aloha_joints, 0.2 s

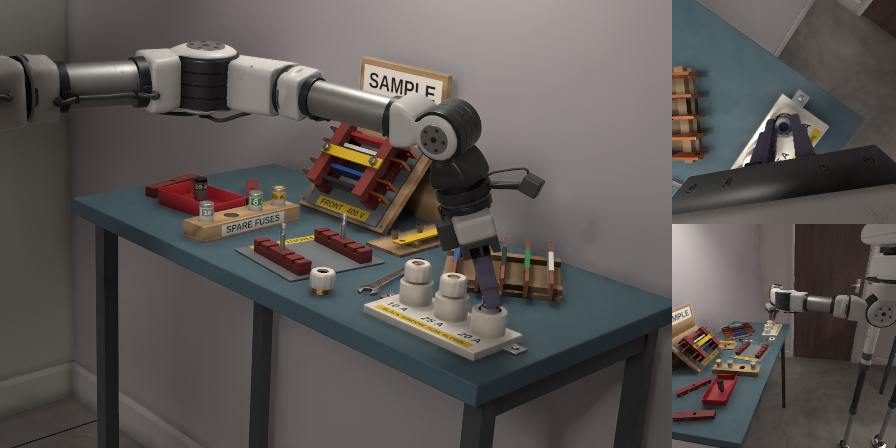R joints 27 92 93 71 99 72 -37, 563 -621 65, 15 -29 -95, -89 -45 0, 21. Torso joints 653. Camera -738 -1014 573, 86 41 -30, 44 -89 5
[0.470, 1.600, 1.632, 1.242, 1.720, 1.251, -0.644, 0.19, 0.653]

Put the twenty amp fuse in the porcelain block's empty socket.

[0.471, 1.595, 1.635, 1.240, 1.724, 1.246, -0.645, 0.00, 0.653]
